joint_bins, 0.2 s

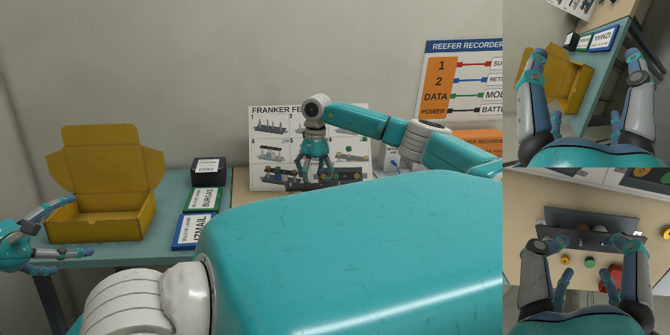R joints 83 38 -57 62 -98 101 4, 588 -214 100, 0 0 -100, -82 -57 0, 66, tips 0 -40 123, 39 0 123, 0 40 123, -39 0 123. L joints 2 42 48 123 -82 88 -129, 373 426 182, 69 -62 -37, -71 -68 -19, 126, tips 0 73 123, 73 0 123, 0 -73 123, -73 0 123. Torso joints 399. Base. Camera -232 238 532, 88 -27 -40, -31 -95 -3

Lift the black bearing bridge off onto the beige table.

128 127 127 118 125 126 137 132 128 128 128 128 128 128 128 128 128 128 128 128 128 128 128 128 128 128 128 255 128 128 128 128 128 128 128 128 128 128 128 128 128 128 128 128
